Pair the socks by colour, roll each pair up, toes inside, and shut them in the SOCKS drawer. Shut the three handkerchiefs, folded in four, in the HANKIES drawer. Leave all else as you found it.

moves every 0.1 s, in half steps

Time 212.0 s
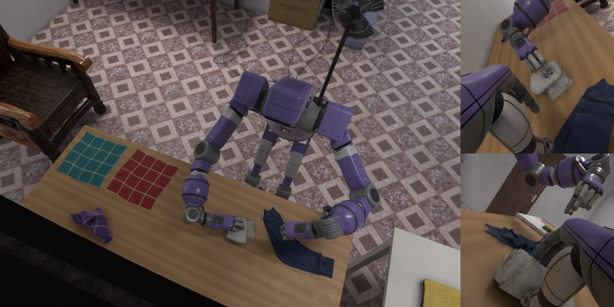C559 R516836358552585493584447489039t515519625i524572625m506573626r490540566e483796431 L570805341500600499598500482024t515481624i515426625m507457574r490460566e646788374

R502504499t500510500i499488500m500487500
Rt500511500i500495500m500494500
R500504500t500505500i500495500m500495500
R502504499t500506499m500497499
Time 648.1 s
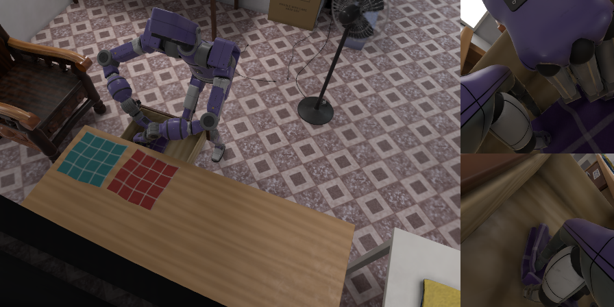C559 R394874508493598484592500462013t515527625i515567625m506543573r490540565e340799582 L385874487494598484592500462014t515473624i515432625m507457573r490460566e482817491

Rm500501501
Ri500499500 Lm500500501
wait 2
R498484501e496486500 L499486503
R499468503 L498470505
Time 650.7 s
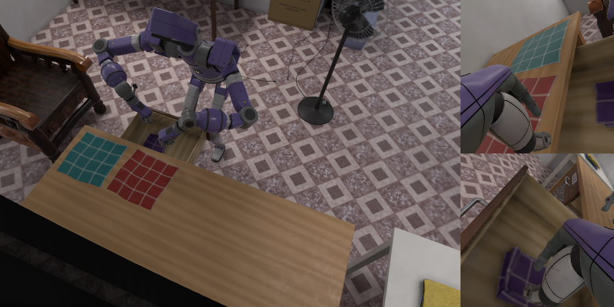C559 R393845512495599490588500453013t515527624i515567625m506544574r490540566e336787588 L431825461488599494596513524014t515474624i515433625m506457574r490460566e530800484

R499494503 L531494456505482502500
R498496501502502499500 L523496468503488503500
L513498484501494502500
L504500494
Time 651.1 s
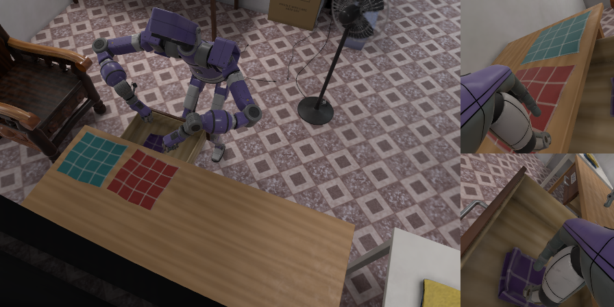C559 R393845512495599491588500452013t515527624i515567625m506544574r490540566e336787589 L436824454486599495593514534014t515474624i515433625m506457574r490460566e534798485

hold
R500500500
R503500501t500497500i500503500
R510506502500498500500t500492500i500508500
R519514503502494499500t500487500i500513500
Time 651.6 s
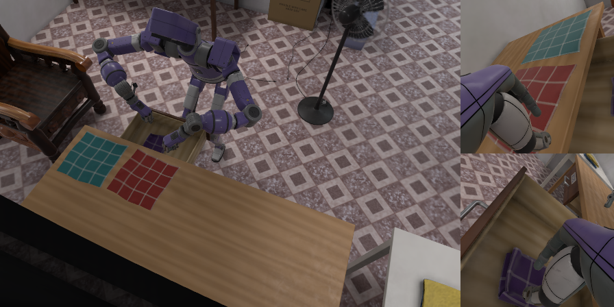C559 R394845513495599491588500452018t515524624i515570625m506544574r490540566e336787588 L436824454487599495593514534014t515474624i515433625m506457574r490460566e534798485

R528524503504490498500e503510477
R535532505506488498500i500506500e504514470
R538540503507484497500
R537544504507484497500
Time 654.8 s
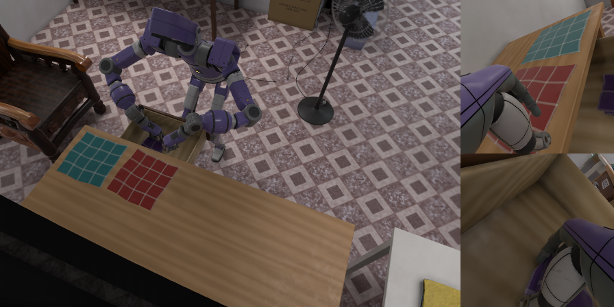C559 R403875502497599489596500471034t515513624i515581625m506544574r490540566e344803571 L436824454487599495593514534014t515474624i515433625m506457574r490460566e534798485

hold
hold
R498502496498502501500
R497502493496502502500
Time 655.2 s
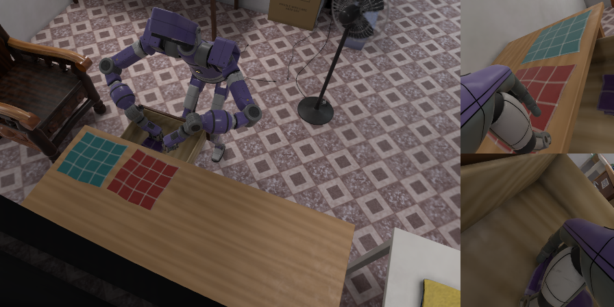C559 R403875502497599488596500471034t515513624i515581625m506544574r490540566e344803571 L436824454487599495593514534014t515474624i515433625m506457574r490460566e534798485

R495502489496500502500
R491502484494500502500
R489502481494502502500
R491502480494504502500
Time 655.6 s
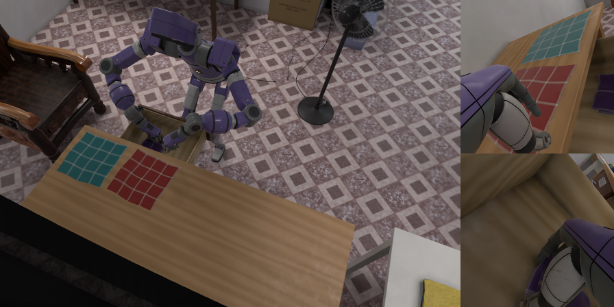C559 R401875499495599485595500470034t515513624i515581625m506544574r490540566e344803570 L436824454487599495593514534014t515474624i515433625m506457574r490460566e534798485

R491502478493502503500
R489502479493502503500
R489502481493502503500
R491502480493502503500
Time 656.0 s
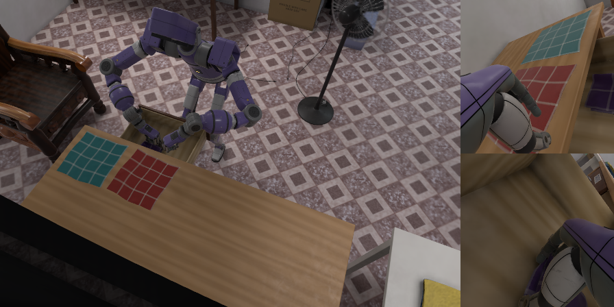C559 R399875494493598480595500468034t515513624i515581625m506544574r490540566e344804569 L436824454487599495593514534014t515474624i515433625m506457574r490460566e534798485

R491502480494502502500
R490502482494502502500
R492502486494502502500e499496494
R495502489
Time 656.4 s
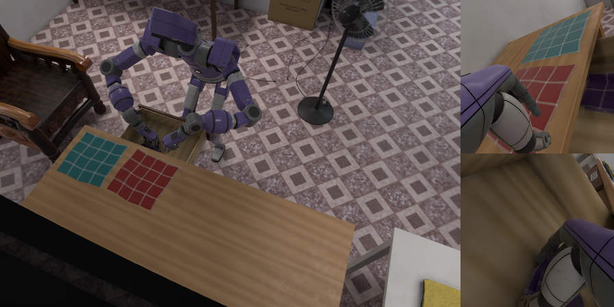C559 R397875490492597476594500467034t515513624i515581625m506544574r490540566e345804568 L436825454487599495593514534014t515474624i515433625m506457574r490460566e534798485

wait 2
Rt500499500
hold
R501502502t500503500i500497500
R505498511502500499500t500505500i500496500
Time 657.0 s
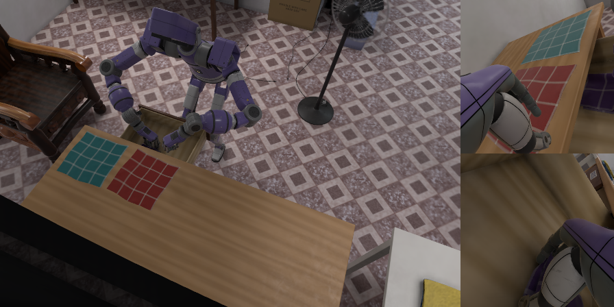C559 R397875489491596475594500467034t515513624i515581625m506544574r490540566e345804568 L436824454487599495593514534014t515474624i515433625m506457574r490460566e534798485

R509494522506500498500t501510499i501491499m500500498r500501498
R512480528507504497500t501515498i502486498m500500497r500500497
R514464527507508497500t500498500i500502500m500500501r500500501
R511458519506508498500t499493501
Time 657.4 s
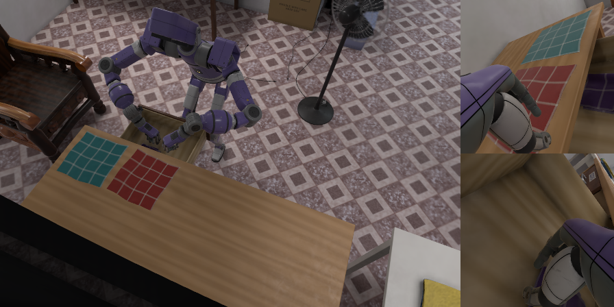C559 R399871495493598480593500464017t516525623i516570624m506544572r490540564e343802571 L436825454486599495593514534014t515474624i515433625m506457574r490460566e534798485

R504476509
R501494502
hold
R500500500
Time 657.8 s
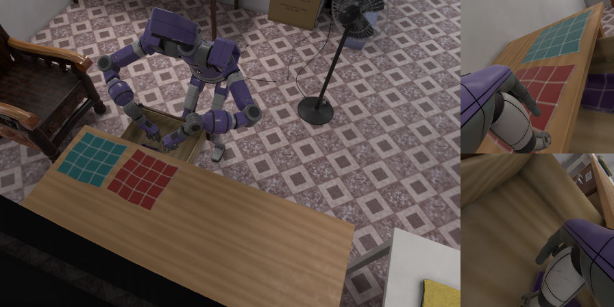C559 R400868496493598481593500462030t515516624i515578625m506544575r490540566e342800572 L436825454487599495593514534014t515474624i515433625m506457574r490460566e534798485

R501490502500502500500
R502474504502504499500
R502456506502508499500
R505442507504512498500
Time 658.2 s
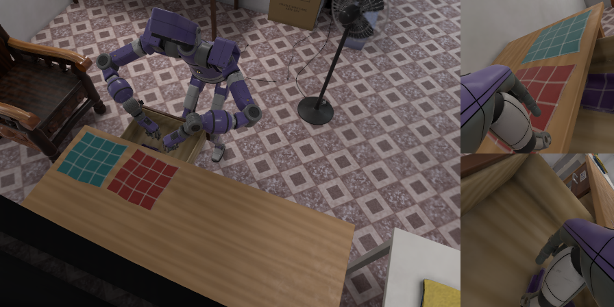C559 R400861497492598483591500458030t515516624i515578625m506544575r490540566e341798573 L436825454487599495593514534014t515474624i515433625m506457574r490460566e534798485

R502436504503516497500
R500438500504522494500
R497440497503528492500
R496442495503530492500
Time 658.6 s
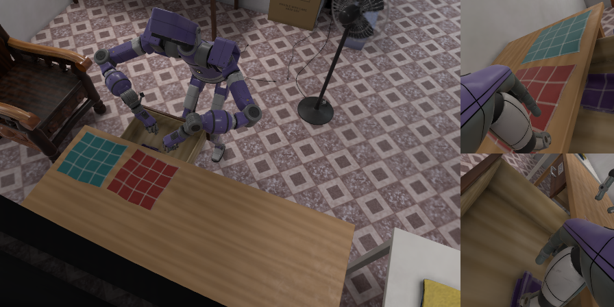C559 R400847498494599486582497442030t515516624i515578625m506544575r490540566e339794575 L436825454486599495593514534014t515474624i515433625m506457574r490460566e534798485

R493446494502530490500
R490450491502530490500
R488454488502530490500e493480505
R487456486502532490500
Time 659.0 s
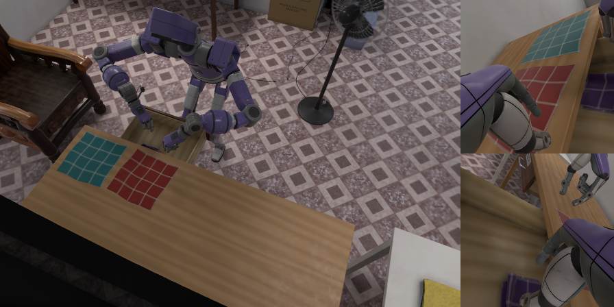C559 R398836495498599489566493425030t515516624i515578625m506544575r490540566e338790577 L436825454487599495593514534014t515474624i515433625m506457574r490460566e534798485

R485462485501530491500
R481464482499530492500
R476468475499530494500
R468470466499532494500
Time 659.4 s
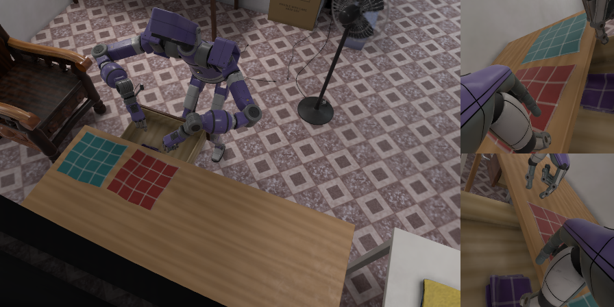C559 R393828491502599489546489412030t515516624i515578625m506544575r490540566e337787577 L436824454487599495593514534014t515474624i515433625m506457574r490460566e534798485

R463474459498530494500
R461478456498526494500
R469484463498520496500
R475488472498516496500
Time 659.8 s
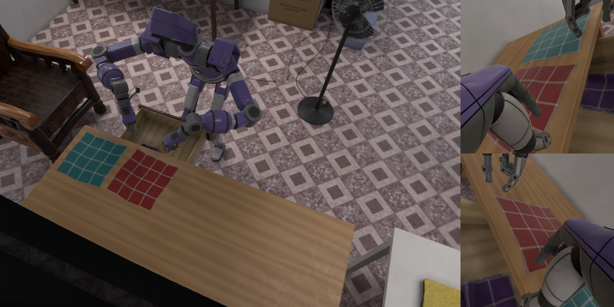C559 R386824482504599487528487405030t515516624i515578625m506544575r490540566e337787575 L436825454487599495593514534014t515474624i515433625m506457574r490460566e534798485

R484494483497510499500
hold
R500500500
hold
hold
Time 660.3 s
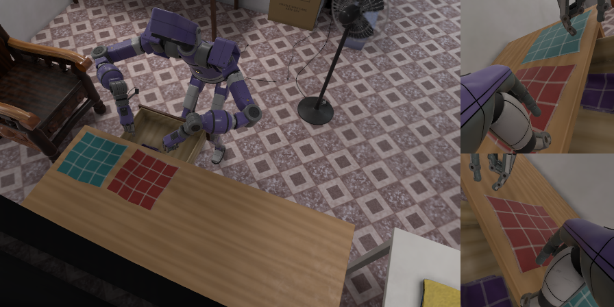C559 R385823480503599486525486404030t515516624i515578625m506544575r490540566e338787574 L436825454487599495593514534014t515474624i515433625m506457574r490460566e534798485

B505503500
B517509499
B531516497
B542521496
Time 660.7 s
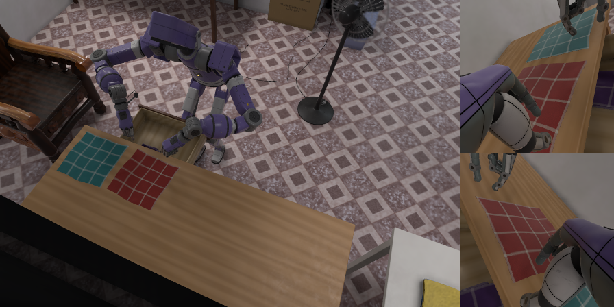C559 R385823471503599486525486404030t515516624i515578625m506544575r490540566e338787567 L436824444486599495593514533014t515474624i515433625m506457574r490460566e534798477

B544522497
B539520497
B528514498
B515507499
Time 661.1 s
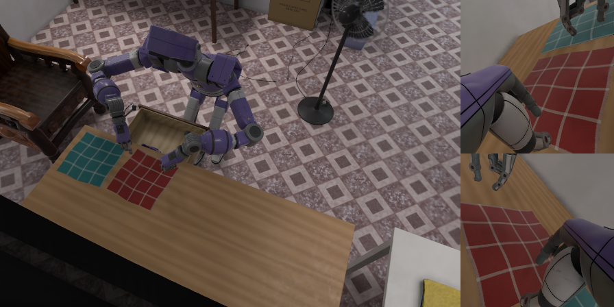C559 R385824453503599487524486404030t515516624i515578625m506544575r490540566e339787549 L436825426486599496594514532014t515474624i515433625m506457574r490460566e534798458

hold
hold
hold
hold
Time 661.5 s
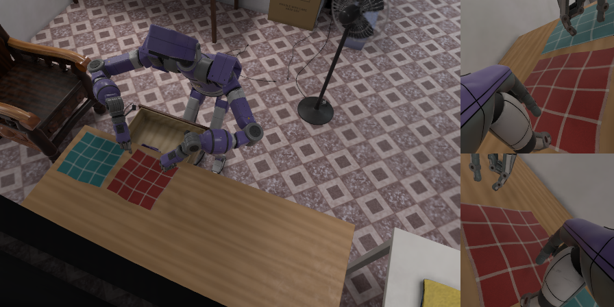C559 R385823454503599486524486404030t515516624i515578625m506544575r490540566e339787548 L436824427486599495594514532014t515474624i515433625m506457574r490460566e534798457

hold
hold
hold
R498500495500504500500t500502500i500499500 L498500495500494500500t500505500i500495500
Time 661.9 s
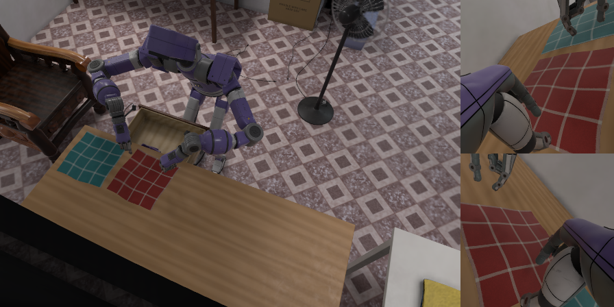C559 R385823454503599486524486404030t515516624i515578625m506544575r490540566e339787548 L436824426486599495593514533014t515474624i515433625m506457574r490460566e534798457

R494502487502510499500t500501500 L493500490501488497500t500510500i500491500
R489504481504518500500 L489502485503482497500
R488504477504522500500 L486504482503478497500t500505500
R487508475504524500500 L484508479503474497500
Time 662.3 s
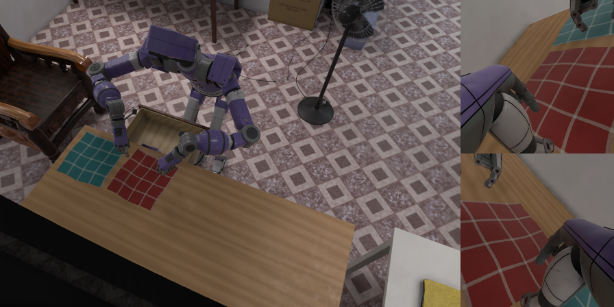C559 R382824450502599489510489401028t515517624i515577625m506544575r490540566e340788544 L433825423490599496588511547027t515483624i515424625m506456574r490460566e530799455

R486512473504528500500 L485512476502470495500
R485518472506528499500 L485514476502468495500
R486520473506528499500 L486516478502470495500
R489522476505528502500 L486520478502470495500
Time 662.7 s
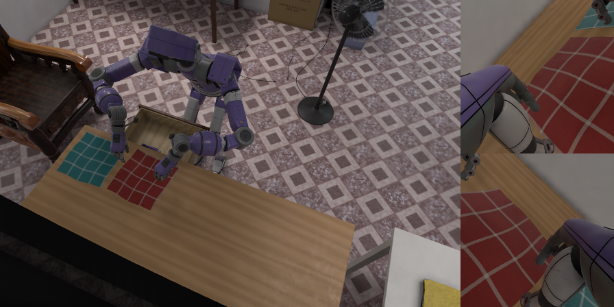C559 R379828444500600493488494401028t515517624i515577625m506544575r490540566e343790537 L430829418495600496575507566028t515483624i515424625m506456574r490460566e523800454

R489524476505528502500 L487522480502470495500
R490526478506528499500 L489524481502470495500
R491530480504528500500 L491528480503470497500
R492534482504526500500e516510473 L492532482503472497500
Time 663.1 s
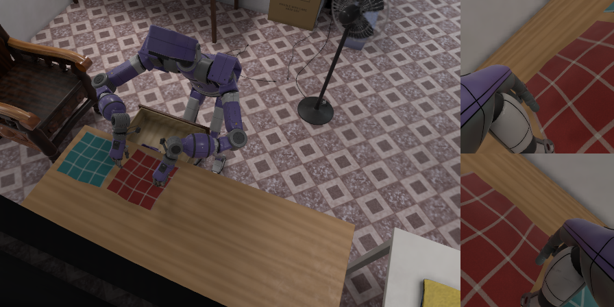C559 R377835439499600498467498405028t515517624i515577625m506544575r490540566e347794530 L428835413498600498558502582028t515483624i515424625m506456574r490460566e515803453

R494536485504524498500 L492536486503474497500
R495530489502518499500 L493532490502480499500
R497524493502512499500 L498524495502486499500
R498512496 L498512496
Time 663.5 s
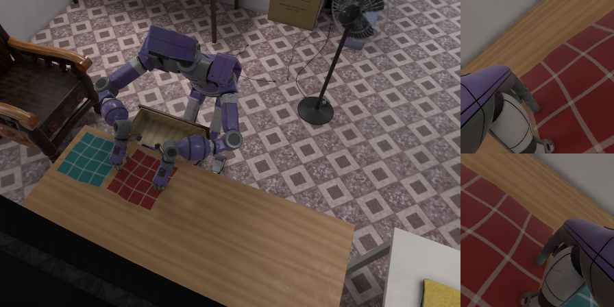C559 R376841437500600500456500410028t515517624i515577625m506544575r490540566e350796526 L427841411500600500546500589028t515483624i515424625m506456574r490460566e510806454

hold
hold
hold
R500502500 L500500500
R500504500 L500502500
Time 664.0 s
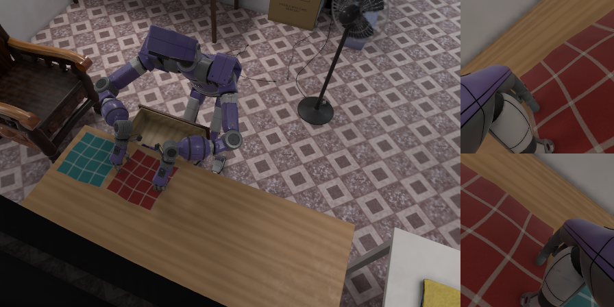C559 R376841437500600500456500410028t515517624i515577625m506544575r490540566e350796526 L427841411500600500546500589028t515483624i515424625m506456574r490460566e510806454

R500504500 L500504500
R500504500 L500506500
R500504500
R500504500 L501506502
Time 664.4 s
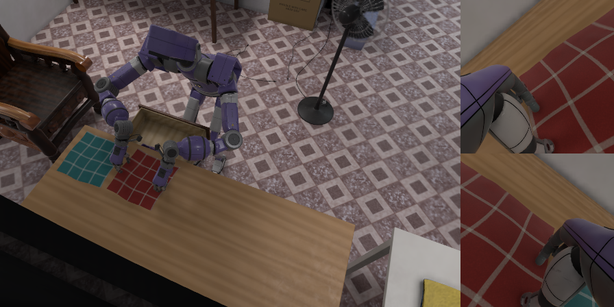C559 R376842437500600500456500410028t515517624i515577625m506544575r490540566e350797526 L427841411500600500546500589028t515483624i515424625m506456574r490460566e510806454

R500506500 Li499499500
hold
hold
R500504500
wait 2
Rt500505500i499496500 Lt500495500i500505500
hold
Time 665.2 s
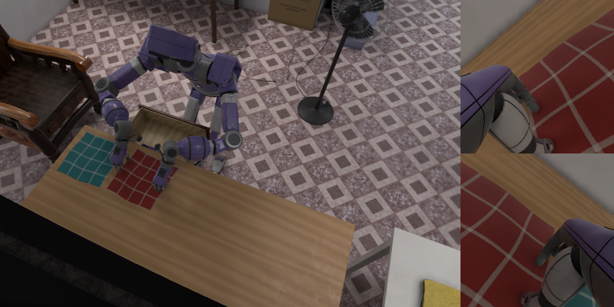C559 R376842437500600500456500410026t515518624i515575625m506544575r490540566e350797526 L427841411499600500546501589025t515481624i515425625m506457574r490460566e510806454

Ri500495500
Rt500505500i500495500 Lt500496500i500505500
Ri500495500 Li500505500
Rt500505500i500495500 Lt500497500i500505500
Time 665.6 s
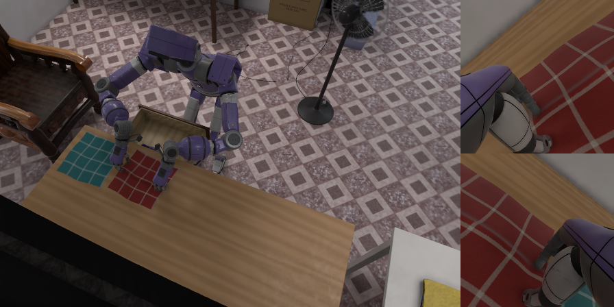C559 R376841437500600500456500410020t515522625i515570625m506544575r490540566e350797526 L427841411499600499546501589019t515477624i515429625m506457574r490460566e510806454

Rt500505500i500495500 Lt500496500i500505500
Rt500505500i500495500 Li500506500
Rt500506500i500495500 Lt500496500
Rt501506500i501495500 Lt500496500i501506500
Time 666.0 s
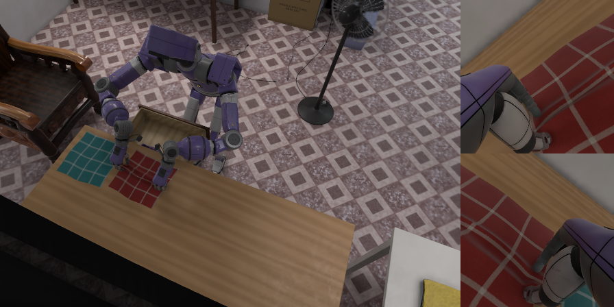C559 R376841437500600500456500410012t514526625i515564626m506544575r490540566e350797526 L427841411499600499546501589013t515473624i515433626m507457574r490460566e510806454

Rt501506500i501494500 Lt500496500i501506500
Rt501506500i501494500 Lt500496500i501507500
Rt500506500i500494500 L500506500t500496500i501507499
Rt500507500i500494500 Lt500496500i501507499
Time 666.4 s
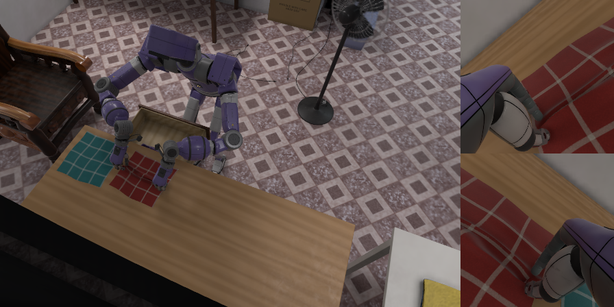C559 R376841437500600500456500410004t515532625i516558626m506544575r490540566e350797526 L427841411499600499546501589004t515468624i516441625m507457574r490460566e510806454

Rt500507500i501494500 Lt500496500i501506500
Rt500508499i501493499 Lt500496500
Rt500508499i501492498 Lt500496500i500505500
Rt500505499i501493498 Lt500495500i501506499
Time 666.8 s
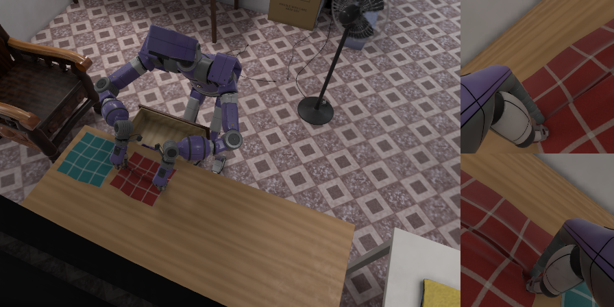C559 R376841437500600500456500410000t515536626i516554626m506544575r490540566e350797526 L427841411499600499546501589000t515464624i516446626m506457574r490460566e510806454

R498504501t501507498i501495498 Lt500495500i501506499
Rt501513496i502489496m500500498r500500498 Lt500494500i501506499
Rt502518494i503484494m500500497r500500497 Lt500493499i501506498
Rt502519493i503482493m500500497r500500497 L502506499t501492498i501507498
